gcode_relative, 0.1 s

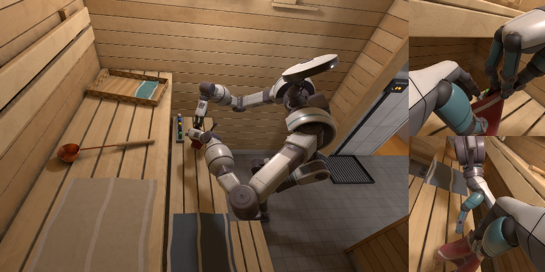R 645 -74 296, 1 3 -100, 27 96 3, 0, tips 21 49 154, 30 60 154, 6 63 156. L 654 -21 241, -7 -66 -75, -99 10 0, 50, tips 21 -23 153, 30 -93 155, 6 -94 154. Base. Camera 593 1005 1230, 1 -72 -69, -99 -11 11

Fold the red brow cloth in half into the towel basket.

T2 G91 G1 X0.0 Y-1.3 Z-1.8 A0.0 B0.0 C0.0 S50.2
